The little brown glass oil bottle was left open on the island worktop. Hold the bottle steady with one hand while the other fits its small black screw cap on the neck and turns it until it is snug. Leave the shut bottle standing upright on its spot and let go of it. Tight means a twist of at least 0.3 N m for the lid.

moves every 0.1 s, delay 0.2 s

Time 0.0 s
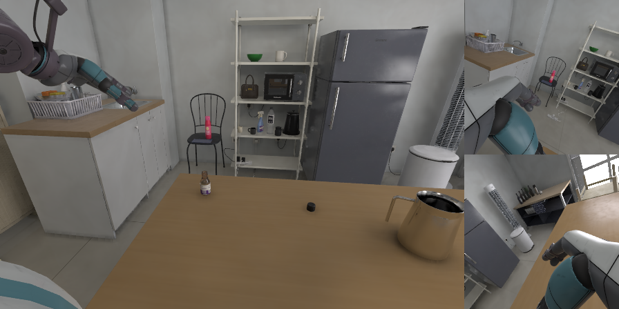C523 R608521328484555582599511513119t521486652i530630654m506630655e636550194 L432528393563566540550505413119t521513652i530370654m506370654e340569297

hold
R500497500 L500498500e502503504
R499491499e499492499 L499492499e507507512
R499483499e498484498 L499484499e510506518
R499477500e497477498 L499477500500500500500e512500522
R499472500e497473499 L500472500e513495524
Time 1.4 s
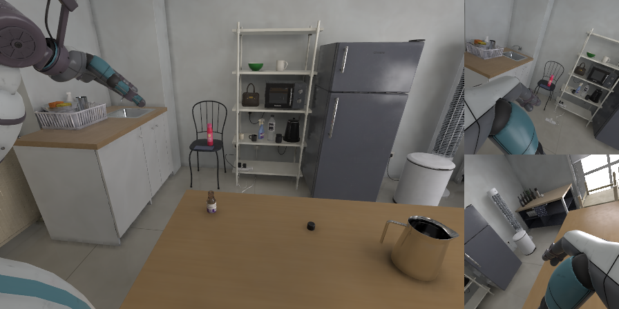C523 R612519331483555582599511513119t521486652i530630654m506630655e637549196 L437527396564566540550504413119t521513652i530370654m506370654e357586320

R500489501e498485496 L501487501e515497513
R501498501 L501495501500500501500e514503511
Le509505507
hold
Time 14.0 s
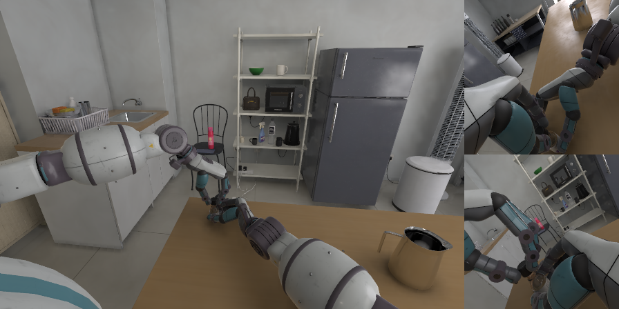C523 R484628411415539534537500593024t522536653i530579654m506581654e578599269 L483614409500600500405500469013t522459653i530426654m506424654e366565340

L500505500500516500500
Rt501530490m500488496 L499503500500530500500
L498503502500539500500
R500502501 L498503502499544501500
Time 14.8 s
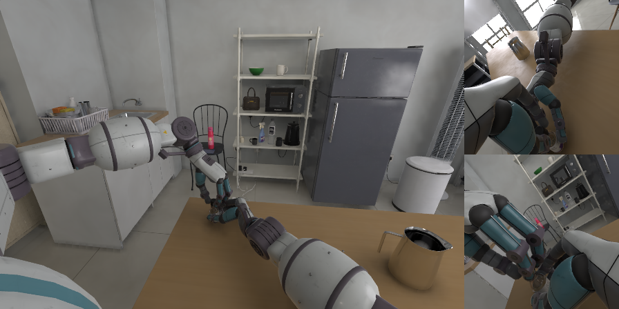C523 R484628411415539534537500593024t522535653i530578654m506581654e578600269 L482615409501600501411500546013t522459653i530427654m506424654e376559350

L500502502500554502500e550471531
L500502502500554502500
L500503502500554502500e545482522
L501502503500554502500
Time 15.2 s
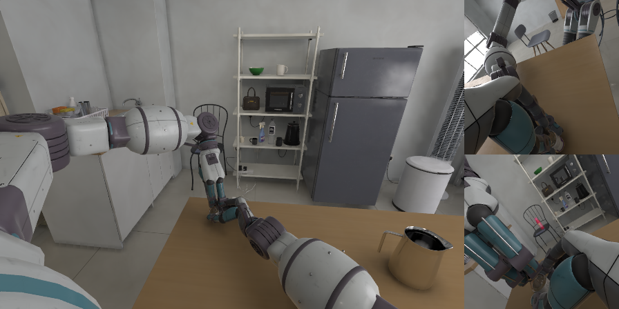C523 R484627411415539534537500593024t521535653i530578654m506581654e577599269 L481615410502600501477499597013t522459653i530427654m506425654e398544366

L501503502500554503500
L501502502500554503500
L502502502501553502500e518493506
L501502501501553502500
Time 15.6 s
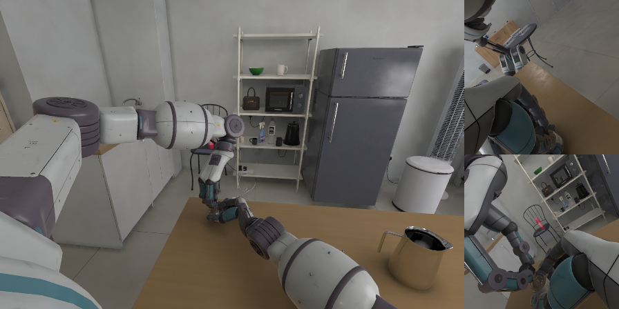C523 R484627411415539534537500593024t521535653i530578654m506581654e577600269 L482615411502600500552499586013t522459653i530427654m506425654e412538371

L501502501501554501500
L502502501501554501500e491501497
L502502500501554501500
L501502500501553501500
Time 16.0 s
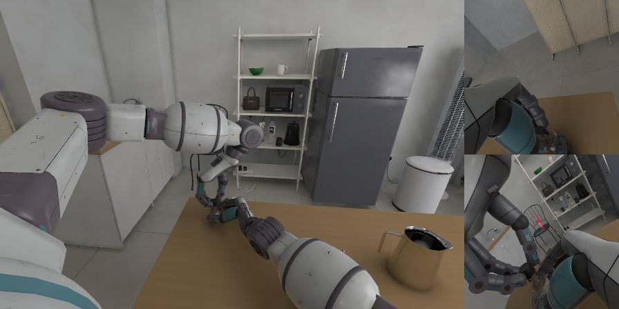C523 R484627411415539534537500593024t521535653i530578654m506581654e577599269 L482615412501600500597499526013t522459653i530427654m506425654e412537371

L501502500501553501500
L501502500501554500500
L500502499501549500500
L499502499501530500500
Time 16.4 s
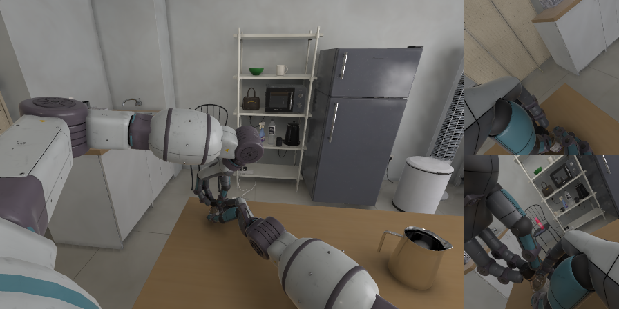C523 R484627411415539534537500593024t522535653i530578654m506581654e577599269 L483616411500600499587499451013t522459653i530427654m506425654e401541367

hold
L501502501501502499500
R501502501
hold
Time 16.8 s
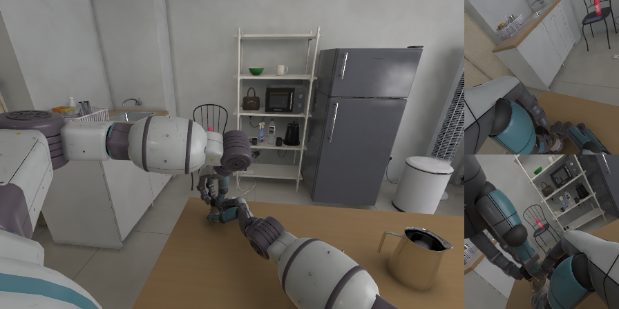C523 R484627411415539534537500593024t522535653i530578654m506581654e577599269 L483616411500600500571500430013t522459653i530427654m506425654e394545363

L499502501t502481494i499511496m500506498
R501502500 Lt503471489i499517493m500510496
Lt503470488i499518493
hold
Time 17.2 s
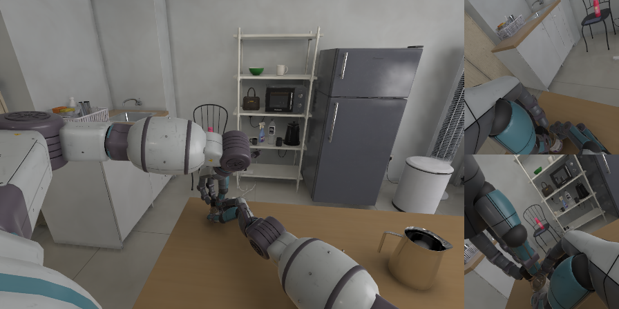C523 R484627411415539534537500593024t521535653i530578654m506580654e577599269 L484616411501600501571500430012t522459653i530427654m506425654e394545363

L499502501500504500500m501510496
L499504500500517500500
L498506499500530500500
L498506498500537500500
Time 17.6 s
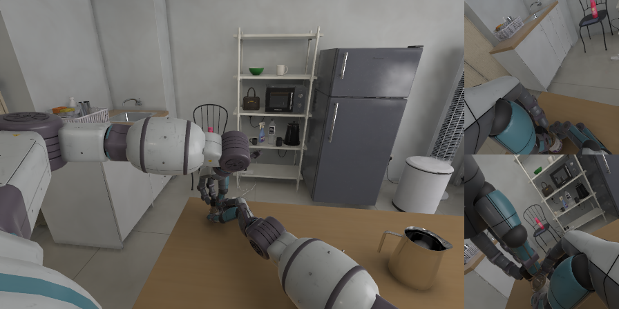C523 R484627411415539534537500593024t522535653i530578654m506581654e577599269 L484616411500600501568500426011t522458652i530427654m505425653e393545363

R500502501 L498505499500539500500e463533472
L498505499500540500500t498472489i499519493e462532468
R501502500 L497505498499540500500
L497505498499539499500t493474489i500520492
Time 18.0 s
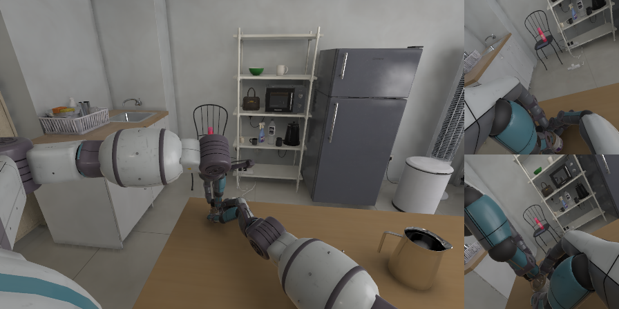C523 R484628411415539534537500593024t522535653i530578654m506580654e577600269 L484616410499600500515501401009t529456652i529426654m505427653e377559351

L497505499500539499500
L496505499500539499500t489475490i500522491m501507497
L497505499500536499500
L498504500499523498500t486477491
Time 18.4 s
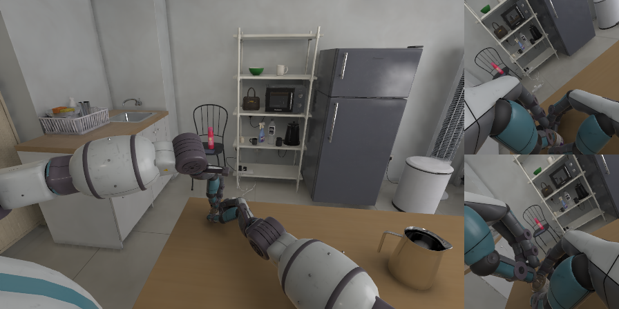C523 R484628411415539535537500593024t522534653i530578654m506580654e577600269 L483616410499600501461500408006t532453651i531425654m505429652e367569340

L498504501t484479491
Lt482479491
hold
L499504500500503500500t480479490i498524490
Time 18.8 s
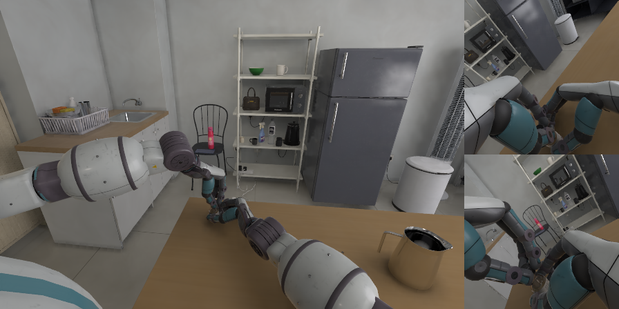C523 R484628411415539535538500593024t523534653i530577654m506579653e577601269 L483616409501600501444501417004t534452651i531425655m505430652e365572337

L499504500499509501500
L499504500499513501500
L499504501499510500500
Rt499532488i499484494m501491497
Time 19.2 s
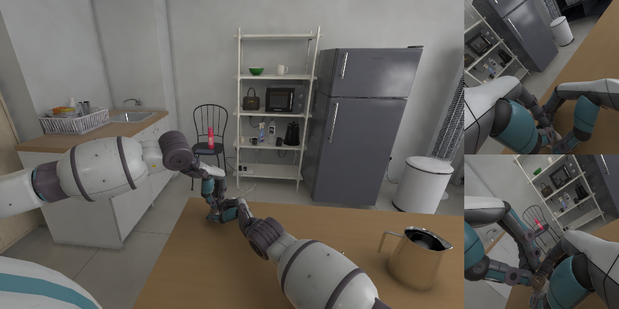C523 R484628411415539535538500593023t523534653i530576654m506578653e577601269 L483616409500600501438501421005t532452651i530425655m505429652e364572337

hold
hold
L498501501t487485494i500517494m501505498
L498498500t496496499i500505499m501502500e500498500
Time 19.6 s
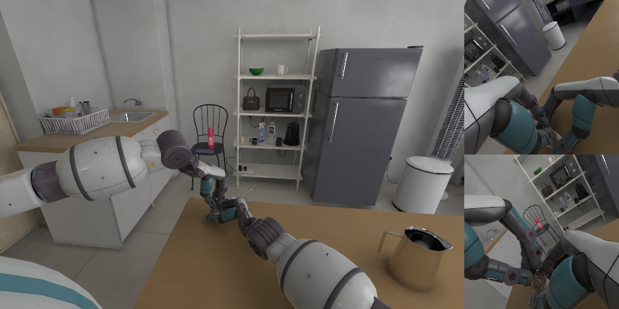C523 R484628411415539535537500593022t524534653i529576654m506578653e577601269 L483616409501600501434501425005t532452651i530425655m504429653e364572337

Rt498531488 L501498501t500501500i499500500m500500499e501496502
R503501500 L504498501i499500500m500499500e501495503
Lt498501500i499500499
L501499501500498500500t497501500m500498500
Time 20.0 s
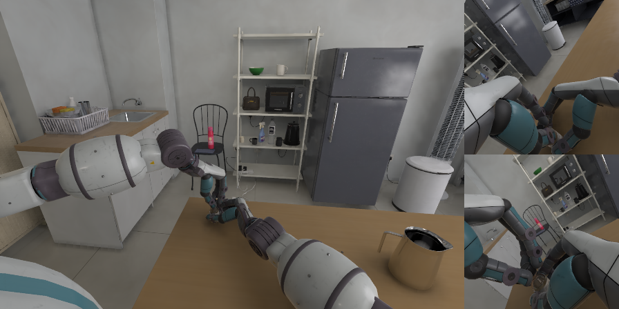C523 R484628411415539535537500593022t523535653i529576653m506579653e577601268 L483616409500600500434500425008t535453651i530422655m504428653e364571337

L500499501500484500500t497503500i500498499m500496499
L501500501500470500500t493510501i500494500m501491500
L502500501500461500500t489512501i500494500m501490501
L502500502500456501500t487512501m501494502
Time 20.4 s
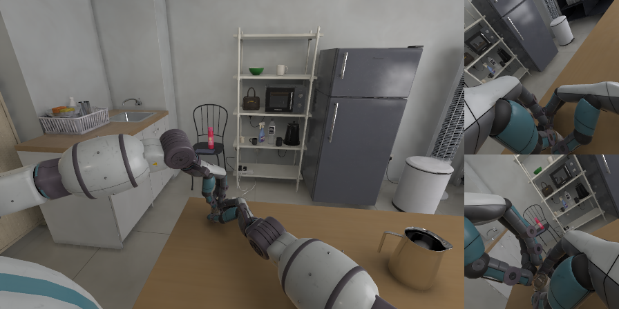C523 R484628411415539534537500593021t521536652i529576654m506580654e578600269 L483615409501600500446500416014t533457652i530420655m504424653e365570338

L501500503500454501500t493505501i500501500m501499501
L501500503501454501500t498500501
L501500502501455501500t501498500
L501500502500455502500
